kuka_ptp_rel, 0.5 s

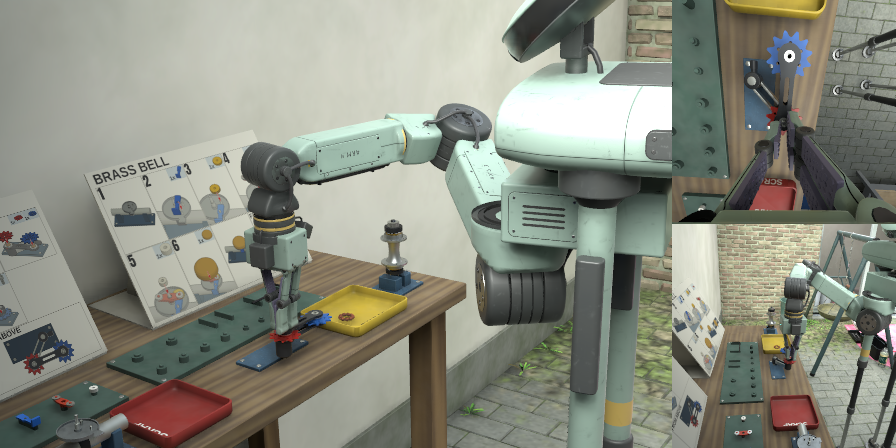R joints 63 111 -75 124 -65 90 161, 598 23 82, 0 0 -100, -99 14 0, 7. Torso joints 618. Camera -90 1233 675, 41 -86 -30, -91 -42 -4

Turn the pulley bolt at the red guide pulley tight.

PTP_REL {A1 -1.53, A2 -7.38, A3 4.00, A4 0.97, A5 -3.65, A6 7.14, A7 -42.54}
GRIP(21.9)
